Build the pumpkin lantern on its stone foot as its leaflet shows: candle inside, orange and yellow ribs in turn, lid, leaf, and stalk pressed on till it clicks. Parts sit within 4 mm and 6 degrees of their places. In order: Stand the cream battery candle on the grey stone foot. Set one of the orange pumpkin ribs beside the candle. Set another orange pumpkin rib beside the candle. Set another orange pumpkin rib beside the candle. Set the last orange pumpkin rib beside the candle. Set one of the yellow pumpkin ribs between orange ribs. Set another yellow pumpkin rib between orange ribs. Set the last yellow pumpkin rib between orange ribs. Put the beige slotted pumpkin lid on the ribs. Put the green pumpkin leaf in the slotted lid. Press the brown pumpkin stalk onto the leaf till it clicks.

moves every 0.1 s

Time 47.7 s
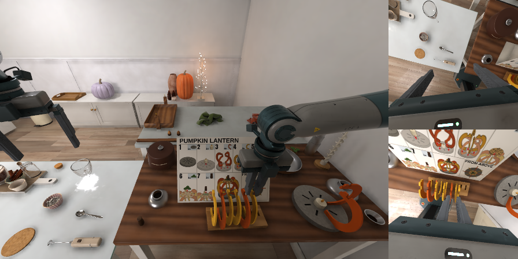C535 R550613318502600500600498505019e633528305 L392577329500600500591500542128e343541267

R489518497
hold
hold
hold
hold
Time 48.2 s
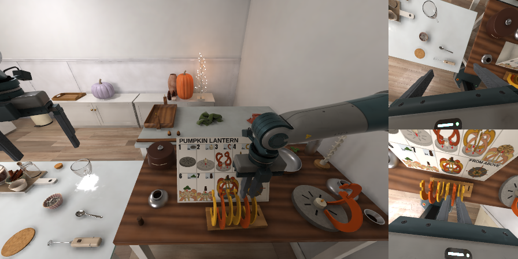C535 R548617318500600500600500505019e630531308 L392577329500600500591500542128e343541267

hold
hold
R502500499
hold
R502500499
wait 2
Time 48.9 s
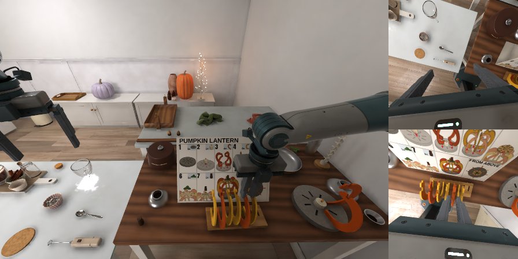C535 R548617318500600500600500505019e630531308 L392577329500600500591500542128e343541267

R502506498
R503512498e500506502
R503521497e501512504
R502526498e499515506
R501526498e498517507
